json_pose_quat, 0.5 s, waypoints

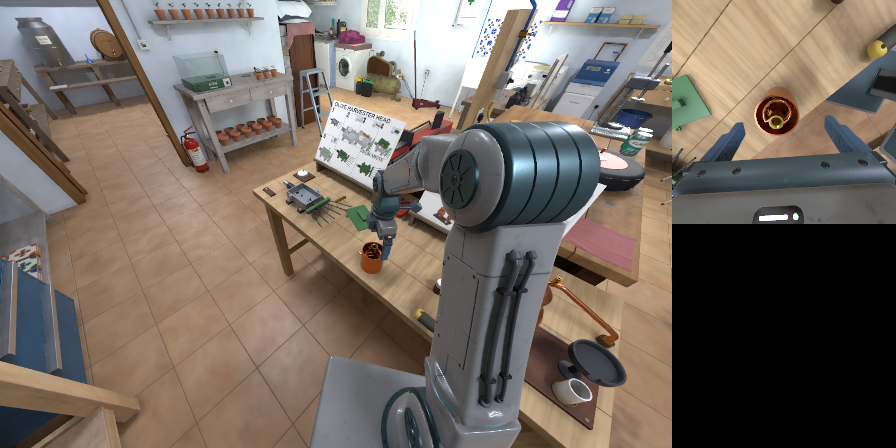R 495 129 144, 0 -1 -100, -94 -33 1, 110. Base. Camera 4 167 690, 70 15 -70, 21 -98 0
{"arm": {"position": [0.495, 0.129, 0.144], "rotation": [0.005, 0.815, -0.579, 0.002], "gripper": 0.110}, "base": [0.000, 0.000, 0.000]}

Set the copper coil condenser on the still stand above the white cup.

{"arm": {"position": [0.502, 0.141, 0.140], "rotation": [0.001, 0.813, -0.582, 0.003]}}
